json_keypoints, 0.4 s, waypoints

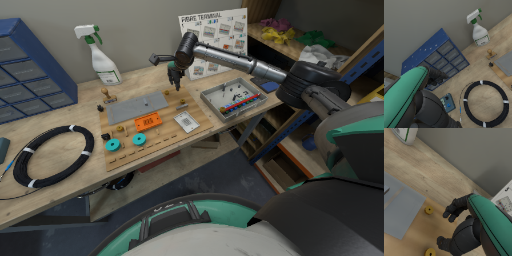R 597 -108 991, -1 1 -100, 99 12 -1, 36, tips 15 21 124, 24 73 125, 6 72 125, -10 40 66, -22 39 60. L 361 378 1301, 0 0 -100, -99 -16 0, 96, tips 15 12 123, 21 -106 124, 4 -106 125, -13 -107 122, -28 -104 102. Base. Head -18 52. Camera 95 -23 1364, 54 -19 -82, -30 -95 2
{"right": {"points": [598.1, -110.0, 1111.1, 569.2, -111.5, 991.3, 625.0, -105.0, 991.0], "thumb": [15.0, 21.3, 124.4], "index": [24.1, 72.7, 125.1], "middle": [6.4, 72.2, 125.5], "ring": [-9.7, 40.5, 66.2], "little": [-21.7, 39.2, 60.0]}, "left": {"points": [361.1, 378.6, 1421.4, 304.1, 368.5, 1301.4, 418.5, 387.6, 1301.5], "thumb": [15.1, 12.0, 123.1], "index": [21.1, -105.7, 124.2], "middle": [4.0, -106.2, 125.3], "ring": [-12.5, -106.9, 121.5], "little": [-28.1, -104.4, 102.2]}, "base": [0.0, 0.0, 0.000], "head": [-0.307, 0.906]}

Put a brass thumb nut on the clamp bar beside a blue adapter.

{"right": {"points": [640.4, -65.5, 1079.9, 612.6, -62.2, 960.0, 668.2, -66.1, 959.9], "thumb": [14.5, 21.2, 124.5], "ring": [-9.6, 40.6, 66.0], "little": [-21.5, 39.2, 60.1]}, "left": {"points": [360.8, 378.7, 1421.5, 303.8, 368.4, 1301.5, 418.2, 387.4, 1301.5]}}
